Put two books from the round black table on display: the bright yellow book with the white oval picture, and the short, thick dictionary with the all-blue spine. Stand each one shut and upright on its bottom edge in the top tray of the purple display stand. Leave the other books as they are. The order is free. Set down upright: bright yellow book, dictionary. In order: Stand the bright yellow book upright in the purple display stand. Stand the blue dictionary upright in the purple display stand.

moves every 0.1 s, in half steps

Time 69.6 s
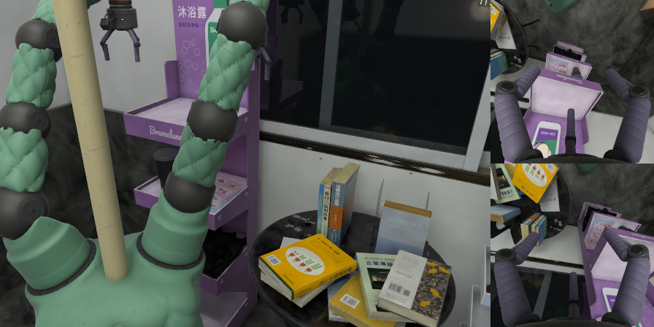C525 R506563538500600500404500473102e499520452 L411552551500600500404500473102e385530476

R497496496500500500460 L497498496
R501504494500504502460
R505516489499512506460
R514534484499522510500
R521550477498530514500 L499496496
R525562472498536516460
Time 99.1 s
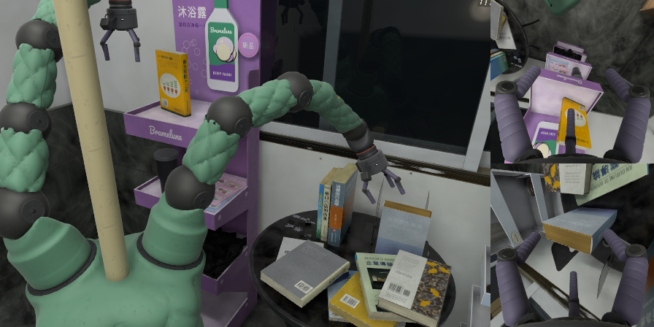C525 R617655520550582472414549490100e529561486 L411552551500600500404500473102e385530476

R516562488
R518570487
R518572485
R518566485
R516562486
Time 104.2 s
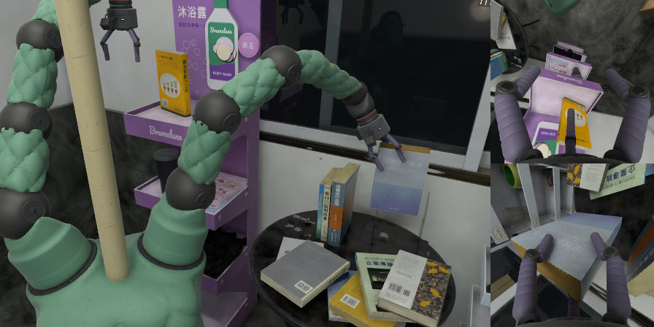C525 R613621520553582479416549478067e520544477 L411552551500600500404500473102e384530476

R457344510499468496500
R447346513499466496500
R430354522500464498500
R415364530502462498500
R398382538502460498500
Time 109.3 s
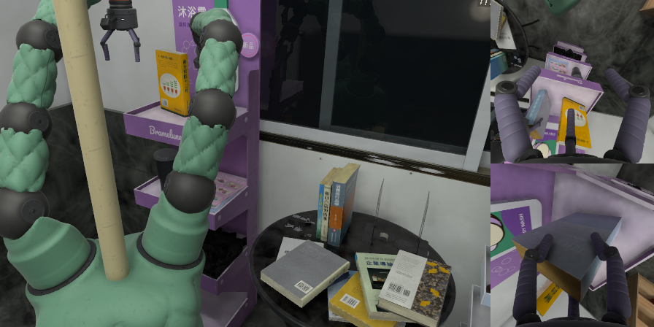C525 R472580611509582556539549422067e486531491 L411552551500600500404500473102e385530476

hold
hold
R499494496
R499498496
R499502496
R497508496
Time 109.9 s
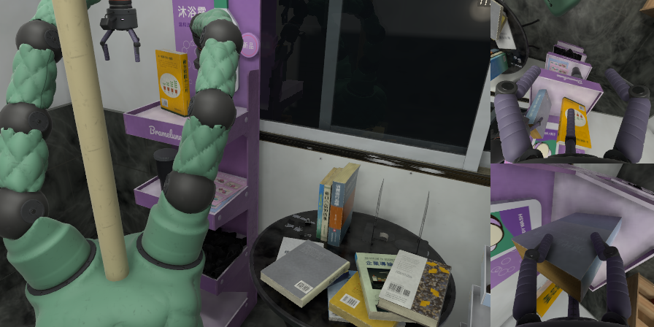C525 R472580611509582557539549422067e486531490 L411552551500600500404500473102e385530476

R497492496
hold
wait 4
R497490494
hold
hold
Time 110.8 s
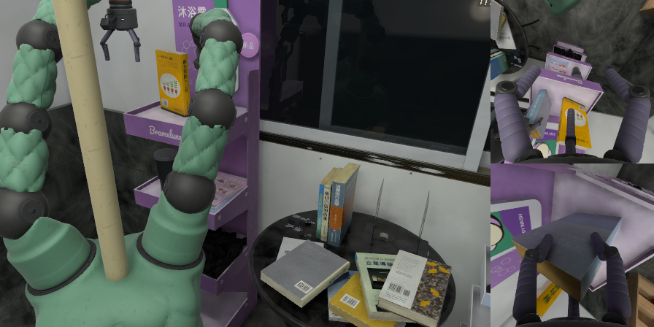C525 R472580611509582557539549422067e486531490 L411553551500600500404500473102e385530476

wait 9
R497496496500500500533
hold
hold
hold
hold
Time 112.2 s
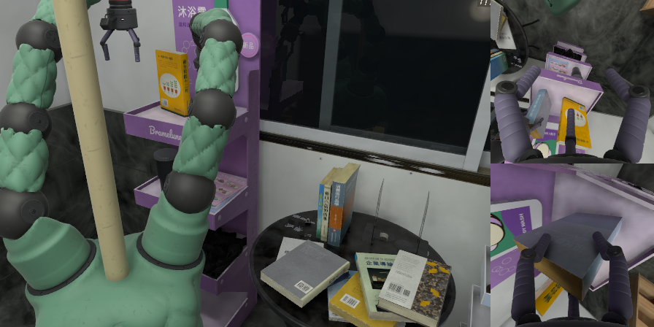C525 R472580611509582557539549422080e486531490 L411552551500600500404500473102e385530476

hold
hold
hold
R499496494
R498482484
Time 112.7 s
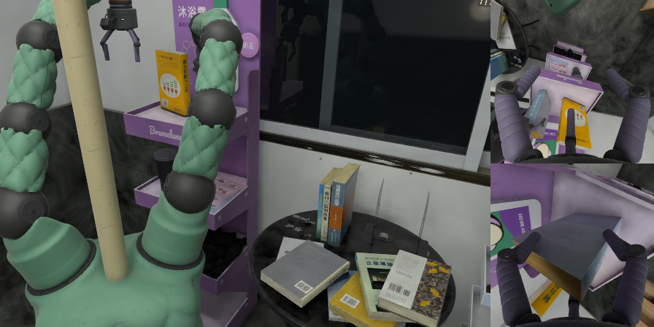C525 R472580610509582556539549422100e486531491 L411552551500600500404500473102e385530476

R496460472
R492440459
R493426448
R495416436
R502408423
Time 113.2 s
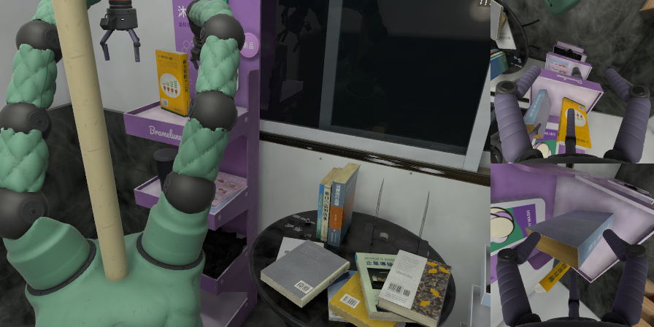C525 R471569602509582557539549422100e487527484 L411552551500600500404500473102e385530476

R507408416
R511412416
R510426426
R508440440
R505460461
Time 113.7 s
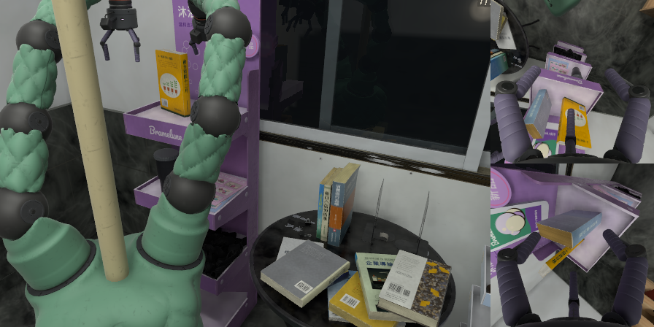C525 R473554588509582557539549422100e491523472 L411552550500600500404500473102e385530477

hold
hold
hold
hold
R497496496
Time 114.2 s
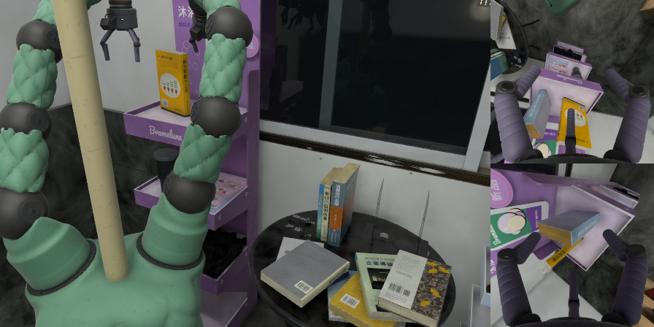C525 R473552587509582556539549422100e492523470 L411552551500600500404500473102e385530477

hold
hold
hold
hold
hold
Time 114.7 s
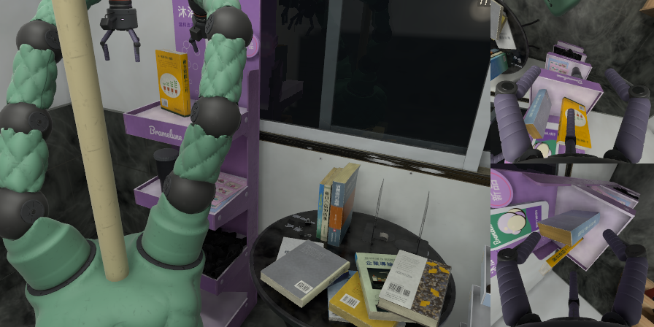C525 R473552587509582556539549422100e492523470 L411552551500600500404500473102e385530477

done
